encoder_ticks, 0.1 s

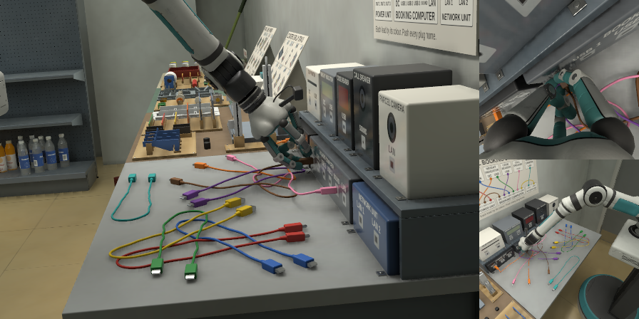R joints -37 63 75 -71 24 -81, 727 382 52, 64 0 -77, -77 -1 -64, 36, tips 0 28 100, 5 -8 144, 12 26 150, -10 19 150, -10 -3 147. Torso joints 710. Base. Camera 522 -1011 379, 5 97 -23, 100 -6 -7
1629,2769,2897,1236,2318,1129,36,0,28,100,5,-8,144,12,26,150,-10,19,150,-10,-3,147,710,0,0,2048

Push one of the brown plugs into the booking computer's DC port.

1632,2774,2887,1221,2317,1138,21,0,28,100,4,-7,144,4,6,143,-4,20,148,-10,-2,147,710,0,0,2048
